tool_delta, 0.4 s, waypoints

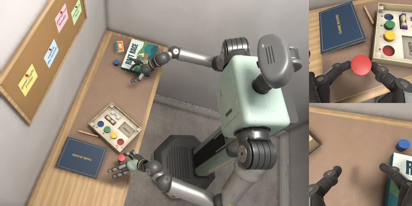R 42 1290 837, -70 71 -7, -10 0 99, 72, tips 0 -46 145, 23 102 129, 0 44 147, -23 102 129. L 10 1294 305, -62 70 35, 55 8 83, 34, tips 0 28 145, 23 -94 136, 0 -24 147, -23 -94 136. Base. Camera 1408, 12 89 44, 99 -14 0

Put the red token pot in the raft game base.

R500500500500500500501t500500500i500500500m500500500r500500500 L543580546496502514485t500497500i500500500m500505499r500500500 B500500500
